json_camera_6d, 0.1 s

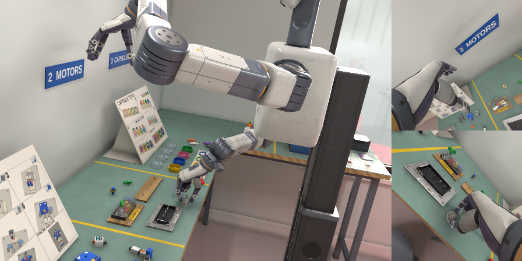R -34 248 1412, -13 94 31, -99 -10 -10, 12, tips 15 28 124, 15 66 125, 6 44 75, -10 40 66, -21 39 60. L -240 -209 1132, -13 94 30, 97 18 -14, 96, tips 15 12 123, 21 -106 124, 4 -106 125, -13 -107 122, -28 -104 102. Camera 688, 13 -94 -30
{"right": {"position": [-0.034, 0.248, 1.412], "rotation": [0.065, 0.317, -0.946, -0.990, -0.102, -0.102], "gripper": 0.012, "thumb": [0.015, 0.028, 0.124], "index": [0.015, 0.066, 0.125], "middle": [0.006, 0.044, 0.075], "ring": [-0.010, 0.040, 0.066], "little": [-0.021, 0.039, 0.060]}, "left": {"position": [-0.240, -0.209, 1.132], "rotation": [0.191, -0.274, 0.943, 0.973, 0.181, -0.144], "gripper": 0.096, "thumb": [0.015, 0.012, 0.123], "index": [0.021, -0.106, 0.124], "middle": [0.004, -0.106, 0.125], "ring": [-0.013, -0.107, 0.122], "little": [-0.028, -0.104, 0.102]}}

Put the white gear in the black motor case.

{"right": {"position": [-0.034, 0.248, 1.412], "rotation": [0.064, 0.317, -0.946, -0.990, -0.102, -0.102], "gripper": 0.006, "thumb": [0.015, 0.034, 0.124], "index": [0.015, 0.061, 0.125], "middle": [0.006, 0.043, 0.075], "ring": [-0.010, 0.040, 0.066], "little": [-0.021, 0.039, 0.060]}, "left": {"position": [-0.240, -0.209, 1.132], "rotation": [0.191, -0.274, 0.943, 0.973, 0.181, -0.144], "gripper": 0.096, "thumb": [0.015, 0.012, 0.123], "index": [0.021, -0.106, 0.124], "middle": [0.004, -0.106, 0.125], "ring": [-0.013, -0.107, 0.122], "little": [-0.028, -0.104, 0.102]}}
